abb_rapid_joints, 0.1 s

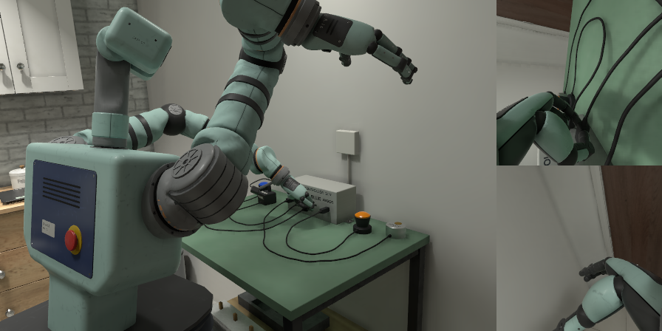R joints 139 18 44 134 -55 -130 39, 226 -444 434, 86 -6 -51, -19 -96 -21, 81, tips 13 -10 103, 18 89 104, 3 90 105. L joints 117 24 -121 68 -2 19 60, 627 -95 40, 55 -16 -82, 28 96 0, 4, tips 15 -27 91, 15 -49 92, 5 -37 53. Torso joints 184. Base. Camera -306 -647 424, 75 62 -22, 63 -78 -6
T_ROB_R: MoveAbsJ [138.9,17.8,43.8,134.0,-55.1,-129.8,38.6], vmax, fine, tool0;
T_ROB_R: g_MoveTo 80.6;
T_ROB_R: Set_thumb [12.6,-10.3,103.3];
T_ROB_R: Set_index [17.8,89.0,104.3];
T_ROB_R: Set_middle [3.4,89.6,105.3];
T_ROB_L: MoveAbsJ [117.4,23.9,-120.6,68.0,-1.5,19.2,59.8], vmax, fine, tool0;
T_ROB_L: g_MoveTo 3.6;
T_ROB_L: Set_thumb [15.2,-27.0,90.6];
T_ROB_L: Set_index [15.2,-48.9,91.9];
T_ROB_L: Set_middle [5.2,-37.5,53.3];
Set_torso [184.2];
Set_base [0.0,0.0,0.0];

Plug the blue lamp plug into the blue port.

T_ROB_L: MoveAbsJ [117.0,23.7,-120.5,67.4,-1.6,19.1,59.5], vmax, fine, tool0;
T_ROB_L: g_MoveTo 0.0;
T_ROB_L: Set_thumb [17.6,-48.5,76.9];
T_ROB_L: Set_index [20.3,-28.9,76.6];
T_ROB_L: Set_middle [5.2,-37.1,53.5];
